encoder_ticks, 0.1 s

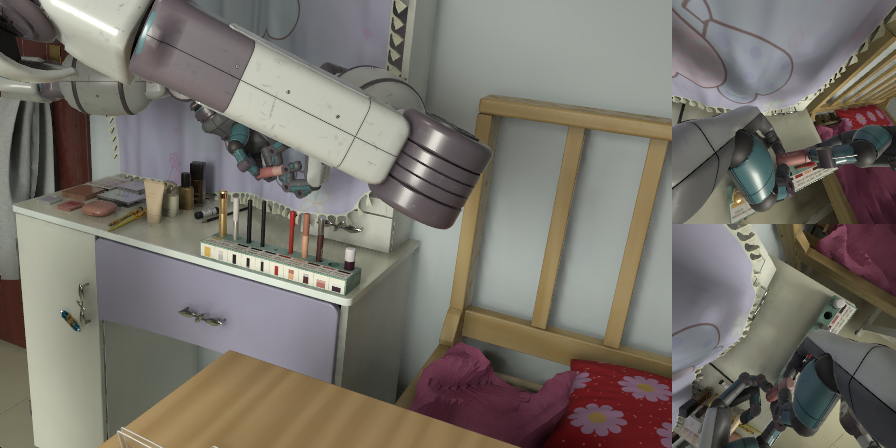R joints 70 55 -58 111 83 -68 133, 652 -117 190, 3 92 -39, 14 -39 -91, 6, tips 24 38 132, 27 75 135, 9 56 79. L joints 78 37 -70 105 70 -54 78, 653 -81 169, -40 -68 -62, -89 12 44, 5, tips 24 -39 133, 27 -74 135, 9 -56 78. Torso joints 487. Base. Camera -440 -879 551, 82 46 -33, 51 -86 8
2850,2674,1389,3316,2994,1274,3557,6,24,38,132,27,75,135,9,56,79,2933,2468,1248,3237,2849,1431,2932,5,24,-39,133,27,-74,135,9,-56,78,487,0,0,2048

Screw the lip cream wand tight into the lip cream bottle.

2904,2617,1372,3211,3154,1117,3693,0,25,46,129,28,67,131,9,56,79,2932,2468,1248,3236,2849,1433,2932,0,26,-52,128,29,-62,128,9,-56,78,488,0,0,2048
